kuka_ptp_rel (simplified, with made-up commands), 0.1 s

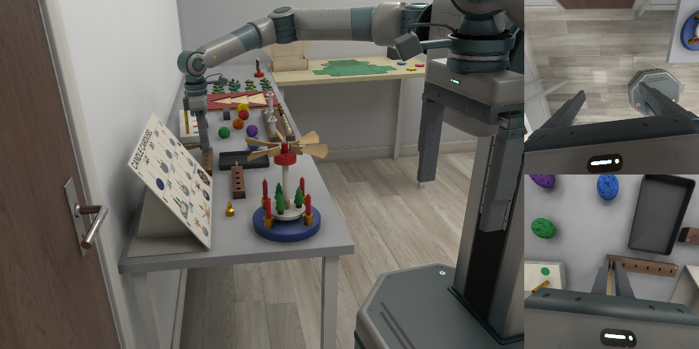R joints 89 51 -103 75 -85 79 32, 668 -445 37, -5 1 -100, 14 99 0, 15. L joints 108 80 -85 125 106 -106 47, 414 441 260, 0 0 -100, 0 -100 0, 128. Torso joints 576. Base. Camera 766 892 541, -18 -89 -42, -97 22 -4

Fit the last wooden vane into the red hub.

R: GRIP(2.6)
